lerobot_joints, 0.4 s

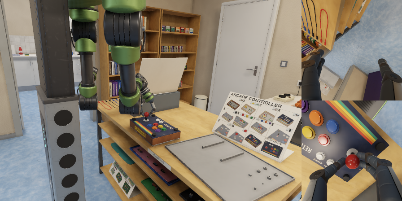R joints -54 23 81 -42 -109 -91, 437 152 904, 0 0 -100, -67 74 0, 25, tips 0 -21 144, 12 20 146, -12 22 146. L joints 69 -9 126 -30 -114 -46, 165 595 941, 16 53 -83, -85 -36 -39, 126, tips 0 75 145, 12 -74 147, -12 -74 147. Torso joints 665. Base. Camera -236 -837 1366, 55 78 -29, 82 -57 4
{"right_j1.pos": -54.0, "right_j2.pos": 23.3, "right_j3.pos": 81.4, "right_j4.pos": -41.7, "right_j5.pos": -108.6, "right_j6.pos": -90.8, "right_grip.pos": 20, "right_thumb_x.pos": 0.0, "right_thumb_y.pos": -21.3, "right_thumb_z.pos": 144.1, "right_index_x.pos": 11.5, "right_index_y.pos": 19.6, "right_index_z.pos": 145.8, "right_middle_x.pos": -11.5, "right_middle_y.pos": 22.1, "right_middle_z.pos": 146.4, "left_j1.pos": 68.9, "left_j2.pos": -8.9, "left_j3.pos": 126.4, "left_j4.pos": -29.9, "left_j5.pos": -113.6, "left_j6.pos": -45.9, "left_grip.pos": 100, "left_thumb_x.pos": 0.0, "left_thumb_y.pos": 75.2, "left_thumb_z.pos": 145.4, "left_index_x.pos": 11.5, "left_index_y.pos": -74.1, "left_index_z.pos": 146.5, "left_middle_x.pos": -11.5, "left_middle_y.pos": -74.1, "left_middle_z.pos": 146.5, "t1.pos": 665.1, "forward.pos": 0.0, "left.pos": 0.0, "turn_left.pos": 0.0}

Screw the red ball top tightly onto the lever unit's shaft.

{"right_j1.pos": -53.9, "right_j2.pos": 21.0, "right_j3.pos": 84.9, "right_j4.pos": -40.8, "right_j5.pos": -100.1, "right_j6.pos": -102.8, "right_grip.pos": 23, "right_thumb_x.pos": 0.0, "right_thumb_y.pos": -24.3, "right_thumb_z.pos": 144.2, "right_index_x.pos": 11.5, "right_index_y.pos": 22.0, "right_index_z.pos": 146.1, "right_middle_x.pos": -11.5, "right_middle_y.pos": 24.4, "right_middle_z.pos": 146.6, "left_j1.pos": 68.8, "left_j2.pos": -8.9, "left_j3.pos": 126.4, "left_j4.pos": -29.9, "left_j5.pos": -113.6, "left_j6.pos": -45.9, "left_grip.pos": 100, "left_thumb_x.pos": 0.0, "left_thumb_y.pos": 75.2, "left_thumb_z.pos": 145.4, "left_index_x.pos": 11.5, "left_index_y.pos": -74.1, "left_index_z.pos": 146.5, "left_middle_x.pos": -11.5, "left_middle_y.pos": -74.1, "left_middle_z.pos": 146.5, "t1.pos": 665.2, "forward.pos": 0.2, "left.pos": 0.0, "turn_left.pos": 0.0}
